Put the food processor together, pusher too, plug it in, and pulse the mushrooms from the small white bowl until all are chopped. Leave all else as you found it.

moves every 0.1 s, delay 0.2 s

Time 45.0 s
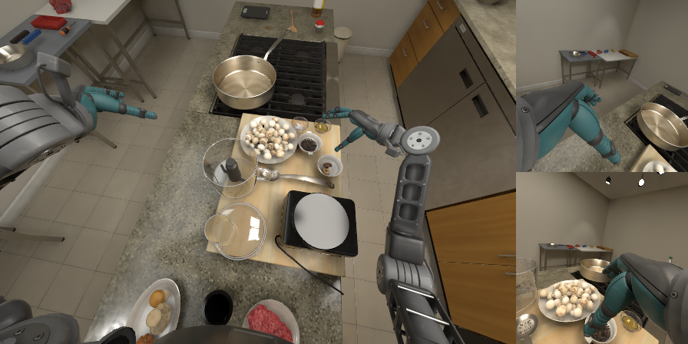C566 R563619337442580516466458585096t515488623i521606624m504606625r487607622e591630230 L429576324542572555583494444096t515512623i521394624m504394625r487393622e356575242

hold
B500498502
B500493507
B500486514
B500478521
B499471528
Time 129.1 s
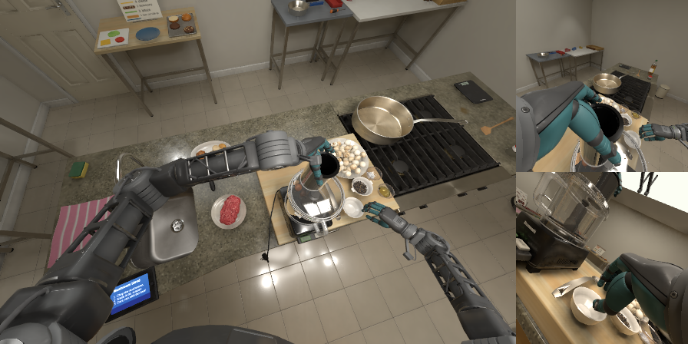C566 R624698285465584542447445565026t515526624i521567625m504568625r488568622e620616192 L551615304558577473457500410096t515513623i521396625m504393626r487391622e425609284

hold
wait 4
R496500496500499501500t500488500i500513500m500512500r500511500 L497496502e496495503
R491500491501499502500t500479500i500521500m500516500r500516501 L493490504
R484500485501498504500m500516500 L486483506
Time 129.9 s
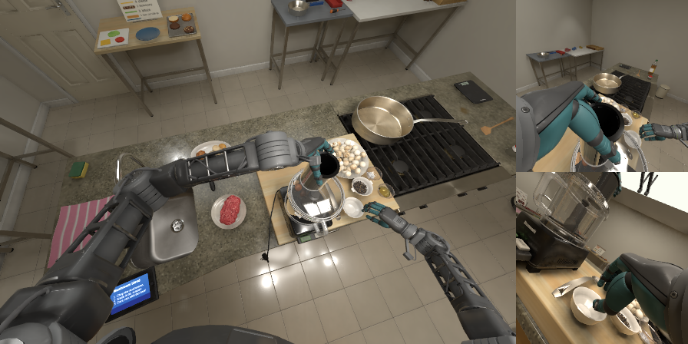C566 R624698285465584542447445565026t515526624i521567625m504568625r488568622e620616192 L550616304558577473457500410096t515512623i521396625m504394626r487393622e425609284

R477501478501497506500m500511500r500512500 L481477508
R471500472502496508500r500507499 L473476512500497500500
R465501468503495510500 L467478515500494500500
R463501465503495510500 L461486516500491501500
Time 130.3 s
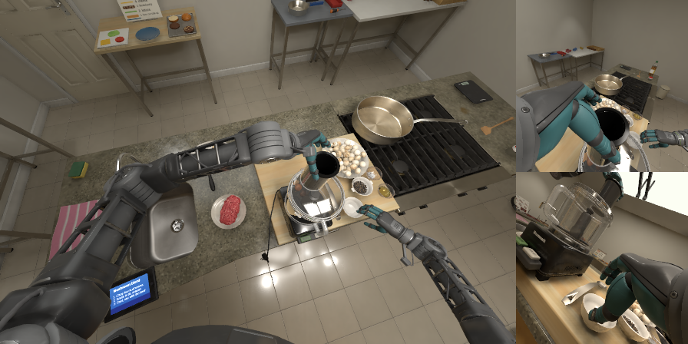C566 R618698279459581542448442562065t515506624i521587625m504585625r488584622e621616187 L545609307558577473457500410096t515512623i521396625m504394626r487393622e421605286

R462501465503495510500 L457492518500488501500e467494493
R463501465502494510500 L455500518500486501500e465496489
R462501466502494511500 L453506519500484501500e465499485
R463502466502495511500 L453508520500483501500e467500484
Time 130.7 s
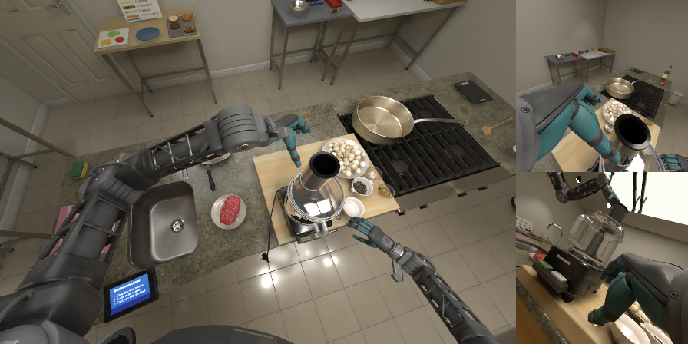C566 R602698265446573542452432556068t515505624i521588625m504588625r488589622e619615177 L529602314560577481469500405096t515512623i521396625m504394626r487393622e409602284

R463505465503495510500 L452508520500482501500e469498484
R464509467503495509500 L453507520500482501500
R465513469502495509500 L453508519500483501500
R470516473501496508500 L454508519500483501500
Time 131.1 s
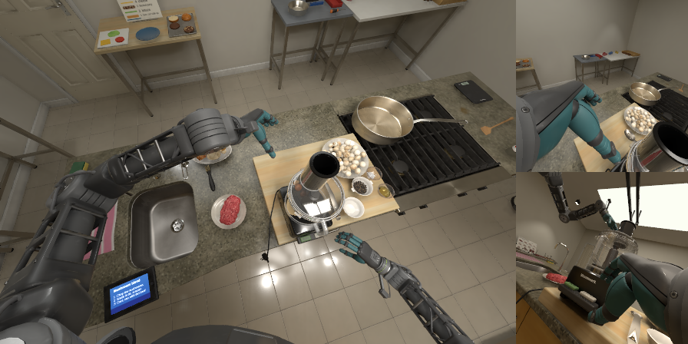C566 R585699250433562540459424550068t515505624i521588625m504588625r488589622e616618171 L509605323563578496494500400096t515512623i521396625m504394626r487393622e395601278

R476516478501496507500 L455508519500483501500
R483512485501497505500 L460506517500485500500
R489508491501498503500 L467505514500487500500e484494489
R495504495 L477504510500491501500
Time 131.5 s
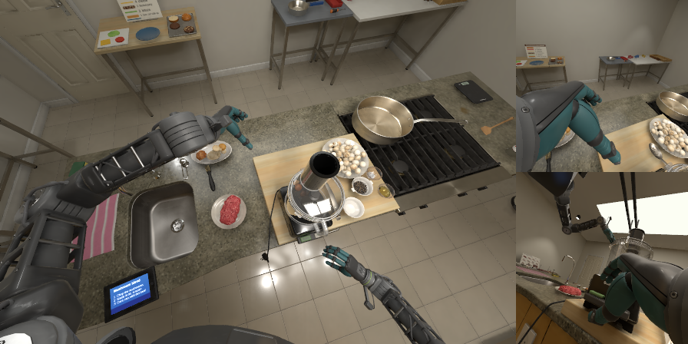C566 R572704239423553537466418545068t515505624i521588625m504588625r488589622e609625169 L490608333561579512519500402096t515512623i521396625m504394626r487393622e384600271

L485503506500494501500
R501500500 L493501503
L498500501
hold
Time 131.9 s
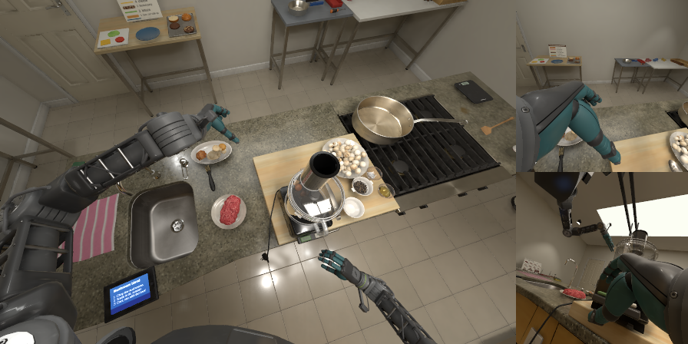C566 R568706236421550536467416544068t515505624i521588625m504588625r488589622e607627169 L479610338558579520533500406096t515512623i521396625m504394626r487393622e379598267

hold
hold
R500503500 L500503500
R500507500e499507500 L500507500e500506500
R500512500e500512499 L500512500e500512500
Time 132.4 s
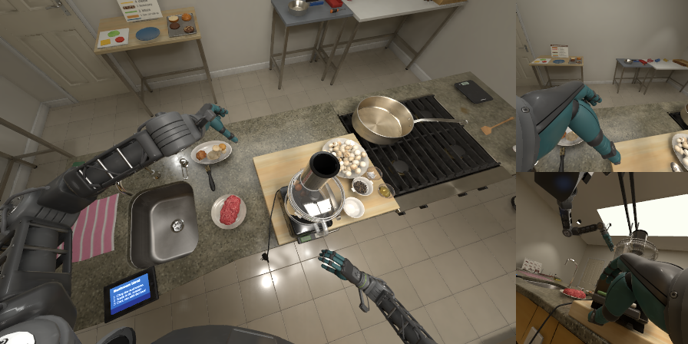C566 R569706236421550536467417544068t515505624i521588625m504588625r488589622e607627169 L478610338558579521534500406096t515512623i521396625m504394626r487393622e379598267

R500516500e501516499 L500516500e500517501
R500519500e500519500 L500519500e500520500
R500524500e498523502 L500524500e500522499
R500526500e496525503 L501526500e500523499
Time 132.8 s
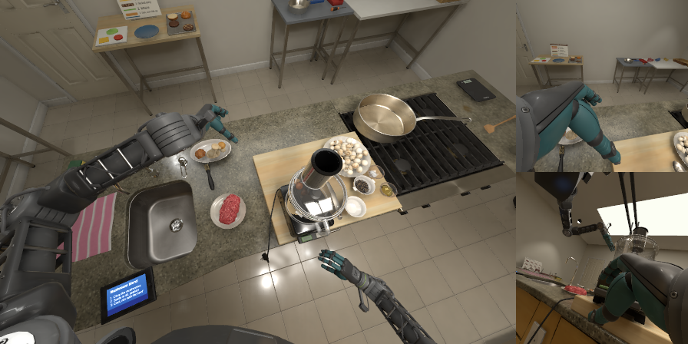C566 R569707236421550536467417544068t515505624i521588625m504588625r488589622e606626170 L478611338558579521533500406096t515512623i521396625m504394626r487393622e378597267

R500523500e498523502 L500524500e500522499
R500521500e500520500 L500521500e500520500
R500520500e501520500 L500520500e500520500
R500521500e500521500 L500520500e500521500
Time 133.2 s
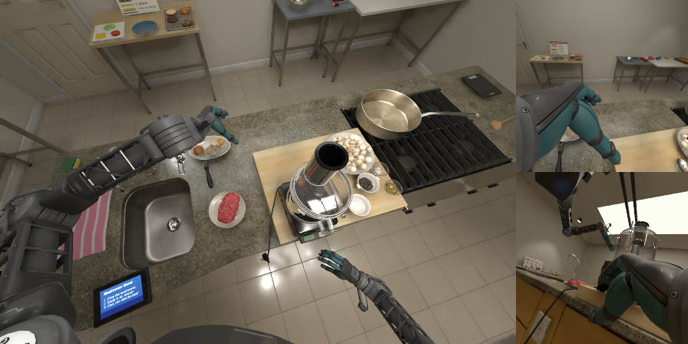C566 R569708236421550536467416544068t515505624i521588625m504588625r488589622e605627171 L478612338558579521533500406096t515512623i521396625m504394626r487393622e379598267

R500520500e500520499 L500519500e500521500
R500521500e500521500 L500521500e500521500
R500520500e501520499 L500520500e500521500
R500521500e500521500 L500521500e500521500
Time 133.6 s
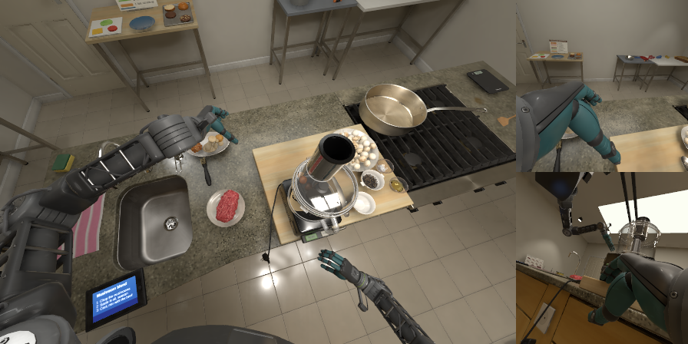C566 R569708236421550536467416544068t515505624i521588625m504588625r488589622e605627171 L478612338558579521533500406096t515512623i521396625m504394626r487393622e378598267

R500520500e500520500 L500520500e500520500
R500520500e500520500 L500520500e500520500
R500521500e500521500 L500521500e500520500
R500520500e501520499 L500520500e500521500
